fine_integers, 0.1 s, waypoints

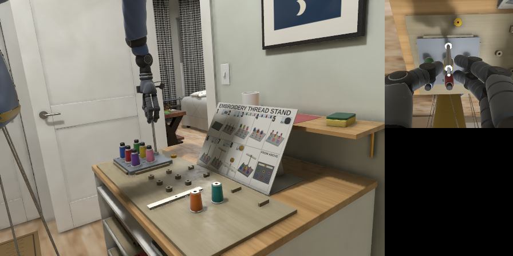R 677 104 217, -1 -1 -100, 5 -100 1, 16, tips 0 -20 177, 15 18 178, -15 18 178. Camera 344 -1099 422, 40 89 -21, 90 -42 -8
67656,10381,21746,31307,843,-90,1632,0,-2049,17656,1517,1822,17762,-1517,1842,17775

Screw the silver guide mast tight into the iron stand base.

67972,9761,21824,28141,13847,-147,1526,0,-2042,17585,1517,1811,17767,-1517,1759,17740
